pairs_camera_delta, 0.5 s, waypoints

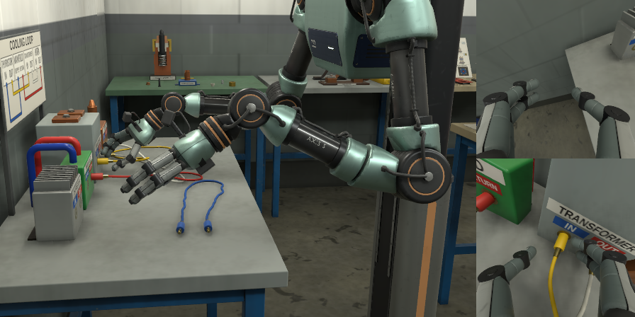R -360 1 1556, -75 67 -1, -49 -54 68, 57, tips 0 -39 145, 12 31 147, -12 39 147. L -169 57 924, -80 60 -5, 2 11 99, 49, tips 0 34 145, 12 -33 146, -12 -32 146. Base. Camera 487, 1 -96 -27

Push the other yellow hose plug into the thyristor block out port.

R: position x=+60 y=-35 z=-20 rotation rx=+0.0 ry=-9.4 rz=-2.3 grip=-8 thumb thumb_x=+0 thumb_y=+4 thumb_z=+1 index index_x=+0 index_y=+1 index_z=+0 middle middle_x=+0 middle_y=-7 middle_z=+0 | L: position x=+0 y=+0 z=+0 grip=-1 thumb thumb_x=+0 thumb_y=+0 thumb_z=+0 index index_x=+0 index_y=+0 index_z=+0 middle middle_x=+0 middle_y=+0 middle_z=+0 | base forward=+1 left=+0 turn_left=+0.1
